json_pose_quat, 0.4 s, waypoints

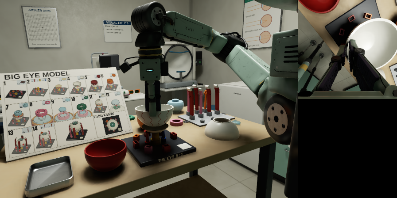R 444 271 145, 8 -3 -100, 93 -35 9, 7. Base. Camera -59 412 282, 95 -25 -20, -26 -96 -4
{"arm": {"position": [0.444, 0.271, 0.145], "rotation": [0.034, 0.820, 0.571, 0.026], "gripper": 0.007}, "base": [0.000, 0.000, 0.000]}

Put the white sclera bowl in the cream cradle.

{"arm": {"position": [0.443, 0.270, 0.134], "rotation": [0.050, 0.819, 0.570, 0.042], "gripper": 0.000}}
